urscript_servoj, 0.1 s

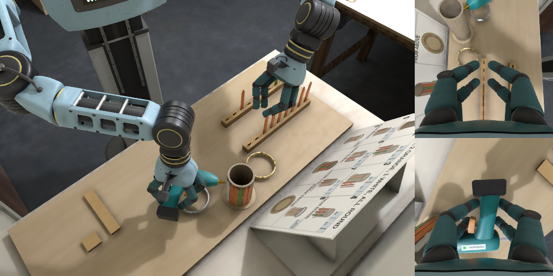R joints 76 8 -86 63 -113 87 5, 565 -46 87, 12 -13 -98, -64 -77 3, 28, tips 19 -14 131, 19 29 131, -19 26 131, -19 -30 130. L joints 105 71 -117 106 117 -52 38, 479 228 156, 14 -53 -84, -96 -26 0, 14, tips 19 15 131, 19 -15 131, -19 -15 131, -19 15 131. Torso joints 752. Base. Camera 893 -107 777, -52 23 -82, 43 90 -3
servoj([1.3312, 0.1471, -1.5068, 1.0965, -1.9712, 1.5246, 0.0799]) # right
rq_move(192) # right
set_thumb([0.019, -0.014, 0.131]) # right
set_index([0.019, 0.029, 0.131]) # right
set_middle([-0.019, 0.026, 0.131]) # right
set_ring([-0.019, -0.030, 0.130]) # right
servoj([1.8260, 1.2306, -2.0484, 1.8520, 2.0494, -0.9124, 0.6553]) # left
rq_move(224) # left
set_thumb([0.019, 0.015, 0.131]) # left
set_index([0.019, -0.015, 0.131]) # left
set_middle([-0.019, -0.015, 0.131]) # left
set_ring([-0.019, 0.015, 0.131]) # left
set_torso([0.752])
set_base([0.000, 0.000, 0.0000])

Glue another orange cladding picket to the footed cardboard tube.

servoj([1.3318, 0.1478, -1.5057, 1.0973, -1.9701, 1.5253, 0.0797]) # right
rq_move(225) # right
set_thumb([0.019, -0.007, 0.128]) # right
set_index([0.018, 0.019, 0.129]) # right
set_middle([-0.020, 0.016, 0.129]) # right
set_ring([-0.020, -0.025, 0.129]) # right
servoj([1.7889, 1.2188, -2.0561, 1.8399, 2.0438, -0.8755, 0.6369]) # left
rq_move(223) # left
set_base([0.000, 0.000, -0.0001])
